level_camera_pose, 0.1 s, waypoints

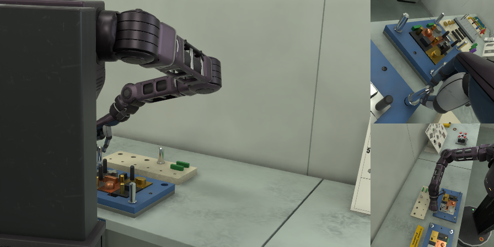R -245 456 1448, -5 100 0, -97 -5 26, 4, tips 13 27 104, 13 50 106, 5 38 53, -8 36 47, -18 35 43. Base. Camera 1371, 1 25 97, 100 -3 0
R439614612495600500403495526004t500500500i500500500m500500500r500500500l500500500 B500500500

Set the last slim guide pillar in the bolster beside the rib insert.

R439616612495600500403495526000t501511496i501489496r499500501
